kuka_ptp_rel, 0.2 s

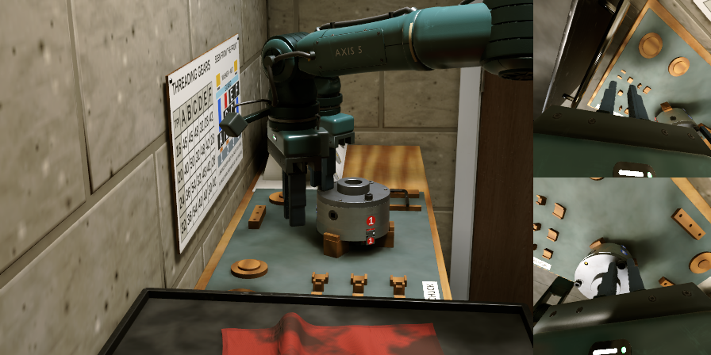R joints 89 9 -91 71 90 -89 15, 515 0 126, 0 -1 -100, 74 -67 0, 18. L joints 112 44 -118 84 107 -80 55, 527 280 168, 0 0 -100, 36 -93 0, 21. Torso joints 427. Base. Camera 406 1196 505, 16 -94 -30, -99 -16 -3

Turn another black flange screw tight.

R: PTP_REL {A1 0.58, A2 -0.01, A3 -0.76, A4 0.18, A5 0.59, A6 0.43, A7 -25.07}
L: PTP_REL {A1 0.07, A2 0.05, A3 0.01, A4 0.06, A5 0.01, A6 -0.04, A7 0.02}
